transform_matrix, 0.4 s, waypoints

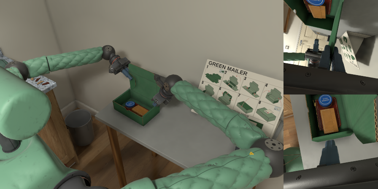R 748 75 133, 3 55 -84, 100 -5 0, 0. L 832 300 164, -8 -88 -47, 100 -9 0, 7. Base. Camera -45 -540 1007, 58 52 -63, 62 -78 -7
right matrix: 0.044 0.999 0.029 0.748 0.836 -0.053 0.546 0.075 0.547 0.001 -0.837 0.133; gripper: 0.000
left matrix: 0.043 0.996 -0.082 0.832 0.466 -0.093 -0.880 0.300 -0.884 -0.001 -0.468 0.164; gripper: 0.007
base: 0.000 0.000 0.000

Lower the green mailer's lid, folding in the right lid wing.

right matrix: 0.037 0.999 0.036 0.812 0.669 -0.052 0.741 0.031 0.742 -0.004 -0.670 0.160
left matrix: 0.041 0.996 -0.082 0.832 0.467 -0.092 -0.879 0.301 -0.883 -0.002 -0.469 0.163; gripper: 0.006
base: 0.000 0.000 0.001
